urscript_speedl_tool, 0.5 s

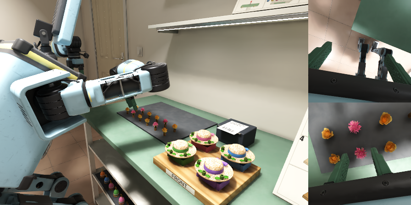R -119 334 959, 27 94 21, 60 1 -80, 46. L -453 202 1071, 0 100 0, 73 0 -69, 110. Base. Camera 407, 0 31 95, 100 0 0

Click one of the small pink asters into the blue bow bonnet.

speedl(in_tool([-0.013, 0.000, 0.046, -0.01, -0.01, -0.02]), a=5) # right
rq_move(148) # right
speedl(in_tool([0.000, 0.000, 0.000, 0.00, 0.00, 0.00]), a=5) # left
rq_move(0) # left
set_base([0.000, 0.000, 0.000])
